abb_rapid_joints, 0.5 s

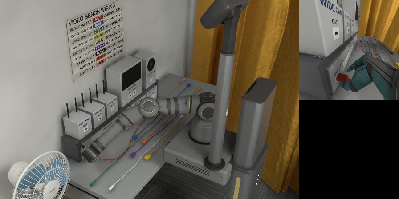R joints -32 84 44 50 85 -97 10, 518 293 56, 68 -9 -73, -12 -99 1, 17, tips 11 20 104, 12 61 106, 5 38 55. Torso joints 590. Base. Camera -455 1284 1174, 46 -72 -52, -84 -54 0
MoveAbsJ [-32.0,84.2,44.3,49.7,84.7,-97.3,9.7], vmax, fine, tool0;
g_MoveTo 17.0;
Set_thumb [11.1,19.8,103.9];
Set_index [12.2,61.0,105.5];
Set_middle [5.2,37.8,54.6];
Set_torso [590.2];
Set_base [0.0,0.0,0.0];

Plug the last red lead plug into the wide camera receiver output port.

MoveAbsJ [-19.8,71.2,47.4,75.3,84.5,-98.8,7.3], vmax, fine, tool0;
g_MoveTo 18.2;
Set_thumb [12.1,18.0,104.6];
Set_index [12.2,60.0,105.5];
Set_middle [5.2,37.6,60.8];
Set_torso [591.1];
Set_base [-0.2,0.1,0.0];
